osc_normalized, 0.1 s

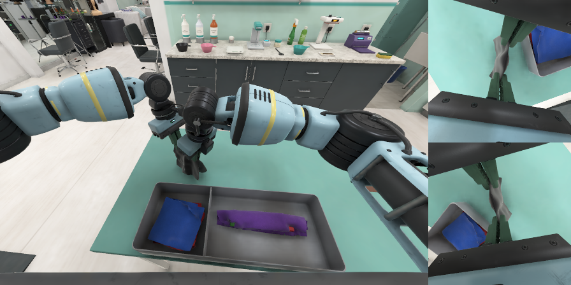R 494 61 957, 14 16 -98, 78 -62 1, 4. L 543 122 956, -14 -18 -97, -78 63 -1, 4. Base. Head 0 46. Camera 178 0 1348, 70 0 -72, 0 -100 0

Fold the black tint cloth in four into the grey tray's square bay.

[-0.005, -0.006, 0.000, 0.006, -0.009, 0.094, 0.93, -0.026, 0.004, 0.000, -0.004, -0.001, 0.091, 0.93, 0.000, 0.000, 0.000, 0.000, 0.000]
